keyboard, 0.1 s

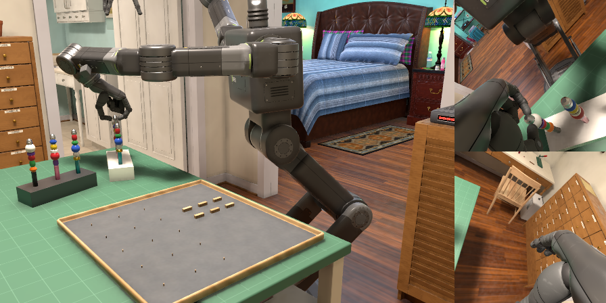R -382 -55 1679, 0 100 0, -97 0 -26, 96, tips 15 -12 123, 21 106 124, 4 106 125, -13 107 122, -28 104 102. L -352 282 1323, 0 100 1, -90 0 -44, 7, tips 18 -31 106, 18 -61 108, 7 -45 63, -10 -43 56, -22 -42 51. Base. Camera 423, 0 28 96, 100 1 0

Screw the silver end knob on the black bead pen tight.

L> z11 middle 0 0 3 ring 0 0 2 little 0 0 2
